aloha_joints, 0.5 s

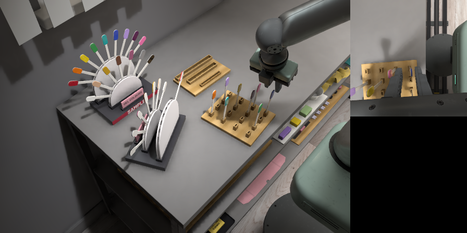R joints -25 -6 4 135 -20 61 125, 310 68 141, 3 -34 -94, -100 -9 0, 22. Torso joints 416. Camera 21 716 793, 48 -44 -76, -71 -70 -4
[-0.433, -0.109, 0.063, 2.358, -0.358, 1.065, 2.181, 0.20, 0.416]

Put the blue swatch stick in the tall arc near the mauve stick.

[-0.428, -0.044, 0.069, 2.407, -0.387, 0.961, 2.233, 0.20, 0.416]
